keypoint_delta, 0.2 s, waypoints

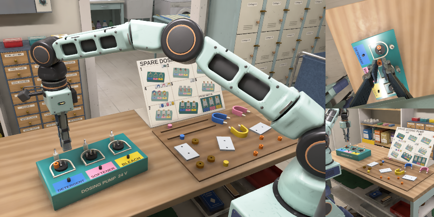R -282 480 677, 1 100 -1, -54 1 84, 14. Base. Camera 635, 1 46 89, 100 -3 0

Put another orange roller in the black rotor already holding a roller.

R486525497492500514505499489 B500500500
